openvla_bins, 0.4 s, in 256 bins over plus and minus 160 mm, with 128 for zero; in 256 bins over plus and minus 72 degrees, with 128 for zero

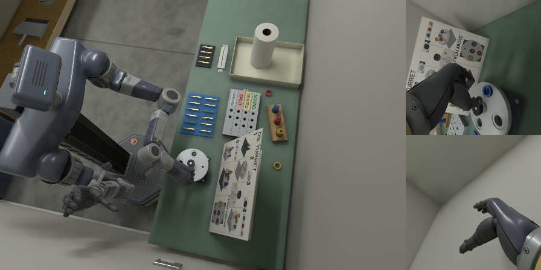R -285 188 711, 72 22 -66, -57 -37 -74, 96, tips 15 -12 123, 21 106 124, 4 106 125, -13 107 122, -28 104 102. L -69 176 1162, 31 8 95, -68 -67 28, 26, tips 15 -18 124, 15 -75 126, 7 -44 74, -10 -40 66, -21 -39 59. Base. Camera 1271, -6 -33 -94

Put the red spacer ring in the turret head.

129 127 128 128 128 128 255 128 128 128 128 128 128 128 128 128 128 128 128 128 128 128 129 127 128 128 128 128 69 128 128 128 128 128 128 128 128 128 128 128 128 128 128 128 153 170 112
